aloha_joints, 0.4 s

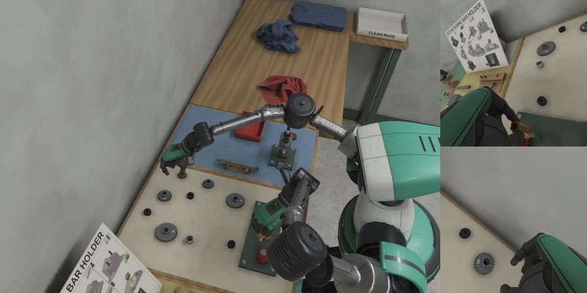R joints 113 21 -110 63 84 -55 44, 705 -103 100, -1 0 -100, 100 5 -1, 20, tips 15 22 125, 15 71 126, 6 44 74, -10 40 66, -22 39 59. L joints 137 21 -109 129 93 -95 141, 361 49 117, 0 0 -100, -76 -65 0, 4, tips 16 -33 124, 17 -58 125, 7 -45 63, -10 -43 56, -22 -42 51. Torso joints 225. Base. Camera 344 766 1142, 16 -70 -70, -96 -26 4
[2.395, 0.369, -1.900, 2.256, 1.629, -1.653, 2.458, 0.04, 0.016, -0.033, 0.124, 0.017, -0.058, 0.125, 0.007, -0.045, 0.063, -0.010, -0.043, 0.056, -0.022, -0.042, 0.051, 1.971, 0.373, -1.915, 1.093, 1.471, -0.966, 0.767, 0.21, 0.015, 0.022, 0.125, 0.015, 0.071, 0.126, 0.006, 0.044, 0.074, -0.010, 0.040, 0.066, -0.022, 0.039, 0.059, 0.225, 0.000, 0.000, 0.000]

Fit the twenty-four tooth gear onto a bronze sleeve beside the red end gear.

[2.394, 0.368, -1.900, 2.256, 1.629, -1.652, 2.458, 0.00, 0.018, -0.048, 0.119, 0.019, -0.044, 0.120, 0.007, -0.045, 0.063, -0.011, -0.043, 0.055, -0.022, -0.042, 0.051, 1.854, 0.137, -1.961, 0.790, 1.435, -0.955, 0.896, 0.20, 0.015, 0.022, 0.125, 0.015, 0.070, 0.126, 0.006, 0.043, 0.074, -0.010, 0.040, 0.065, -0.021, 0.039, 0.060, 0.225, 0.000, 0.000, 0.000]
